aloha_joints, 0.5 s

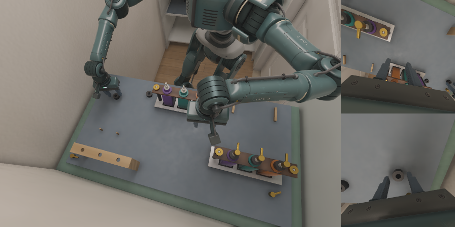R joints 88 10 -109 47 -78 75 -17, 604 -110 40, 0 0 -100, 79 -61 0, 47. L joints 116 66 -103 99 102 -99 -105, 439 359 244, 0 0 -100, 66 -75 0, 41. Torso joints 427. Base. Camera 608 463 783, -19 -36 -91, -77 64 -9
[2.029, 1.151, -1.804, 1.736, 1.783, -1.728, -1.839, 0.37, 1.536, 0.175, -1.905, 0.824, -1.357, 1.303, -0.289, 0.43, 0.427, 0.000, 0.000, 0.000]

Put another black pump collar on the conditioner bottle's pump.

[2.028, 1.151, -1.804, 1.736, 1.783, -1.728, -1.839, 0.37, 1.503, 0.162, -1.910, 0.794, -1.366, 1.278, -0.301, 0.43, 0.427, 0.000, 0.000, 0.000]
